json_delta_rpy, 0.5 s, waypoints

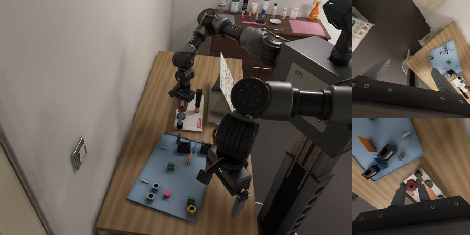R 313 -540 982, 0 0 -100, 48 -88 0, 28. L 608 177 1339, 0 0 -100, 0 -100 0, 110. Base. Camera 929 482 1952, -37 -65 -66, -89 46 5

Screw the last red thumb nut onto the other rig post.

{"right": {"position": {"x": -30.6, "y": -58.1, "z": -10.7}, "rotation": {"roll": -0.2, "pitch": 0.4, "yaw": 21.0}, "grip": 0.15}, "left": {"position": {"x": 0.1, "y": 0.1, "z": -0.1}}, "base": {"forward": 0.0, "left": -0.1, "turn_left": 0.0}}
